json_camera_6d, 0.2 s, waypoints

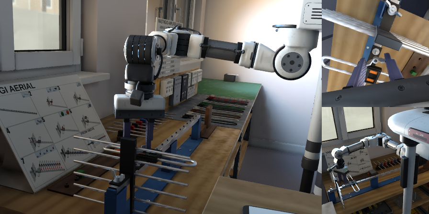R -55 93 748, -5 98 21, -97 -1 -22, 38. Base. Camera 410, 6 -98 -21
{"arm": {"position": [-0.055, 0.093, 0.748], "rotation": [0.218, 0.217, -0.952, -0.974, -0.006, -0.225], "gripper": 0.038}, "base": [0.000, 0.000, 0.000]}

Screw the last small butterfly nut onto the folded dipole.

{"arm": {"position": [-0.056, 0.107, 0.746], "rotation": [0.208, 0.221, -0.953, -0.977, -0.007, -0.215], "gripper": 0.029}, "base": [-0.001, 0.000, 0.000]}
